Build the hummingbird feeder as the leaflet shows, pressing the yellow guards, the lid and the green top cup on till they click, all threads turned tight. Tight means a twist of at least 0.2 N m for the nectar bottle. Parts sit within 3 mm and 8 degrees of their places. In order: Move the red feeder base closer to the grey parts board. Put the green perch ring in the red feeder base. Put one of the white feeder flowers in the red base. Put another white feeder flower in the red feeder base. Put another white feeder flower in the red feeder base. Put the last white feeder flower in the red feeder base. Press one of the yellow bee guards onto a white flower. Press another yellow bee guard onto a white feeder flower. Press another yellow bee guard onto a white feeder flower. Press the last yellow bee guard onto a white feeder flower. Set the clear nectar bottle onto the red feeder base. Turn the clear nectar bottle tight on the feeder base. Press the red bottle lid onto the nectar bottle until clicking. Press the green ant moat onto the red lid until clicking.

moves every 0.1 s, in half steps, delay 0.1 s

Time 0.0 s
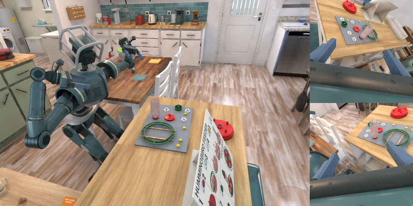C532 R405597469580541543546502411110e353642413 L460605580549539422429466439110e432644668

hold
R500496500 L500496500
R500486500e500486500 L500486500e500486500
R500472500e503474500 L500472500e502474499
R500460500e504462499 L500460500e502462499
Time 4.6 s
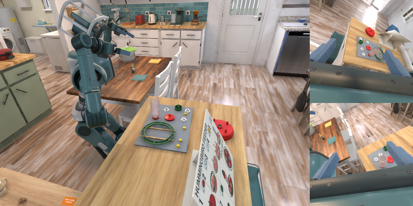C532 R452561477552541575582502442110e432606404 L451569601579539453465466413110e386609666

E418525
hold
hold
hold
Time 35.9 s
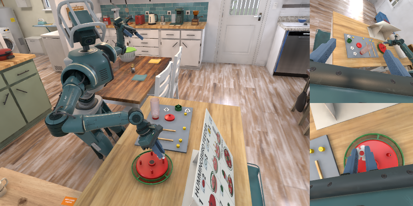C532 R499658393546587481463499407016e399609396 L466569583565539435445466424110e418608662

R504524498
R501524498
R501524498
R500522500
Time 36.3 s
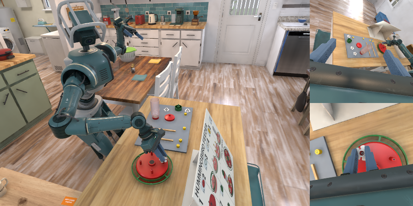C532 R500663393546586480463499407016e400610397 L466569583565539435445466424110e418608662

R500522500
R500522500
R500514500
hold
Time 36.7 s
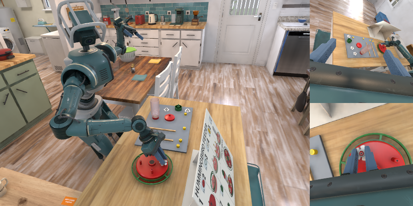C532 R500667393546586480463499407016e400612397 L466569583565539435445466424110e418608662

hold
R500500500500500500516
hold
hold
hold
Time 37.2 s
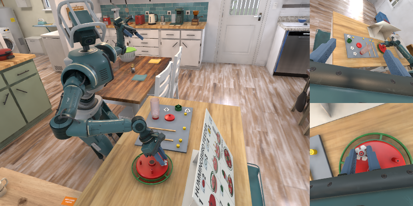C532 R500667393546586480463499407032e400612397 L466569583565539435445466424110e418608662

R499496502500500500503
R500472503
R501446508
R497432533
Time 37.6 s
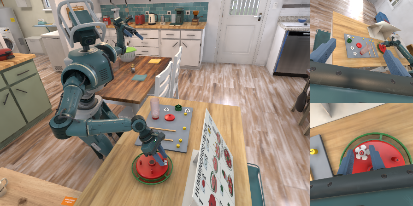C532 R500663393546586480463499407035e400610397 L466569583565539435445466424110e418608662

R494428561
R495428576
R497428580498500499500e523500503
R497432580e534504505
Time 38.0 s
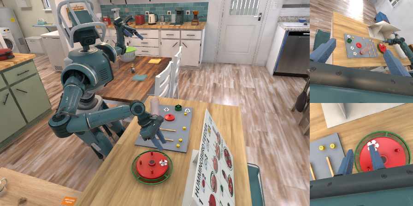C532 R499648406547586480463499407035e402609397 L466569583565539435445466424110e418608662

R497434583
R496440588
R496448590
R494462596501500498500
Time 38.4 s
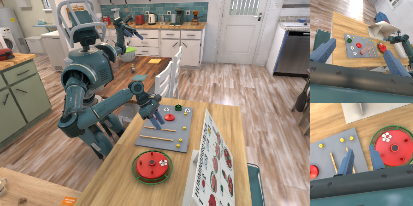C532 R498634425547586480463498407035e414612400 L466569583565539435445466424110e418608662

R494474601
R494488604
R496496605e573496536
R496500608500498500500e570472533
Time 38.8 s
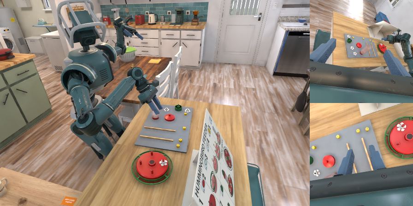C532 R497629446548586480463499407035e429615407 L466569583566539435445466424110e418608662

R495500605e571462539
R493502608e573462546
R494502606e571450552
R494502606e569446558
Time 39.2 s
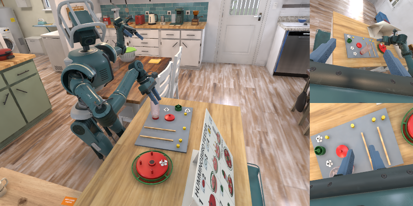C532 R497629469548585480463499407035e444606416 L466569583566539435445466424110e418608662

R494500606e566438565
R494502606e560434573
R495504605e554432581
R494518601e546442585
